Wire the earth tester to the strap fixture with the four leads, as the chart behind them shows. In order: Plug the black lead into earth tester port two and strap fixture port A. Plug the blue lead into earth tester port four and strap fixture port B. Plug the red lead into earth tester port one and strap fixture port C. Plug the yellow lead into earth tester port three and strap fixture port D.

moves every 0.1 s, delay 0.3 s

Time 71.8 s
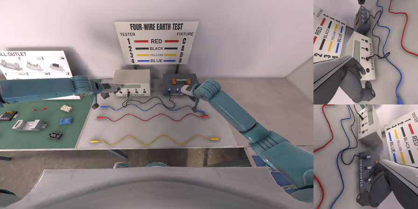C556 R551625347537590521440506580015t517526606i517568608m507544574e598594268 L430625351467591525429493430014t518474606i517432608m507457574e383546278 E499556

R517504491501519500500 L484505493501485500500
R518504491501519501500 L485505494501485500500
R518505491501519501500 L486507495501485500500
R518507491501518500500 L486508494502486499500
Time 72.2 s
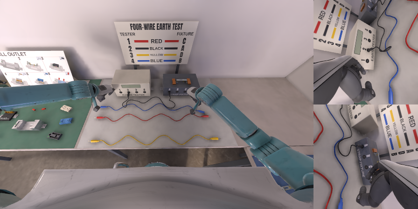C556 R560626343542590512464504593015t517526606i517568608m507544574e598596264 L423627348463591519446495416014t518474606i517432608m507457574e380549274 E499556

R517509491501518500500 L487510495502486499500
R516510492501519500500 L489511495501485500500e503504503
R514513493501519500500 L492513496501485500500e506506506
R512516494501519500500 L493515498501485500500
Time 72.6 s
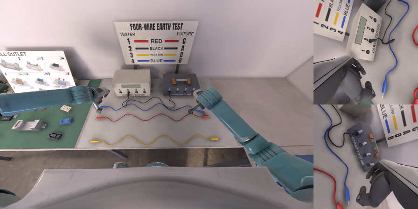C556 R567629338542591502491502600015t517526606i517568608m507544574e596599260 L417630345460591512466498406014t518474606i517432608m507457574e380552272 E499556

R508518495501519500500 L495517498501485499500
R505519497501518500500 L496516499501486499500
R502515499501513501500 L498513499501489500500
R501510499501508500500 L499509499501492500500
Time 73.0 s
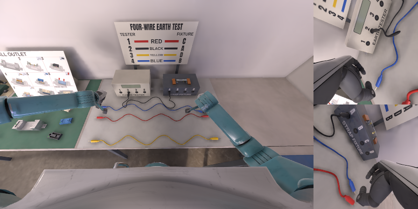C556 R572636335540591491520501598015t517526606i517568608m507544574e591602258 L414636344459591504488499401014t518474606i517432608m507457574e382556275 E499556

R501505500500504500500 L501505500
L500502500500499500500
hold
hold
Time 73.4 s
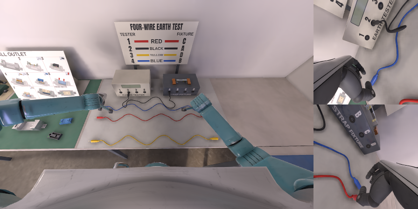C556 R573641335538591486533500594015t517526606i517568608m507544574e587604258 L413641343459591500500500400014t518474606i517432608m507457574e385559277 E499556

R500507500501500500500 L500508500500499500500
R500515500 L500516500
R500518500 L501517500
R500515500t500503500i500497500 L500514500t500498500i500503500
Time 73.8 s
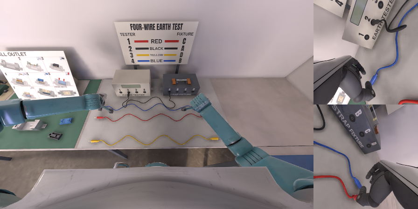C556 R573642335538591486533500594015t517526606i517568608m507544574e587604258 L413642344459591500501500400014t518474606i517432608m507457574e385560277 E499556

R500510500t500505500i500495500 L500510500t500495500i500505500
R500506500i500495500 L500507500
R500503500i500495500 Li501505500
Ri500495500 L500503499499500500500i501505500
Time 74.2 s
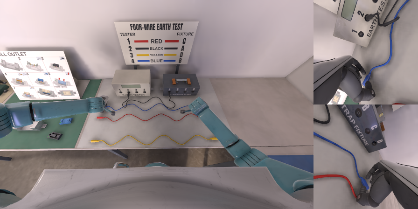C556 R573648335538591486533500594012t517528606i517566608m507544574e586605257 L413648343459591500501500400011t518472606i517435608m507457574e388563278 E499556

Rt500502500i500495500 Lt500499500
Rt500502500i500495500 Lt500498500i500504501
Rt500503500i500495500 Lt500497500i500504501
Rt500503500i500495500 Lt500496500i500504501
